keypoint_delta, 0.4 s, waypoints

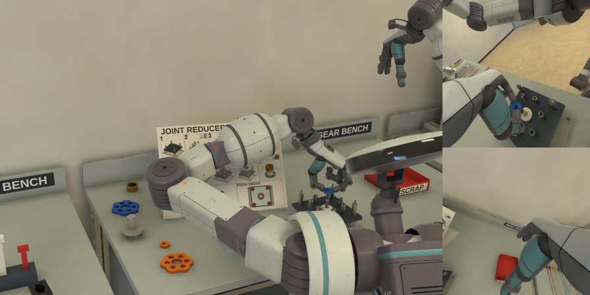R 550 500 1776, 0 100 0, -14 0 99, 119, tips 21 -13 152, 30 130 154, 6 130 155. L 355 835 1621, 0 100 0, -99 1 12, 12, tips 24 -35 133, 26 -79 135, 9 -56 78. Base. Camera 959, 1 39 92, 100 -2 0

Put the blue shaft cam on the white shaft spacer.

R501500500m500500500 L500518500512499499488499501t500494498i501506498m500500500 B500500500
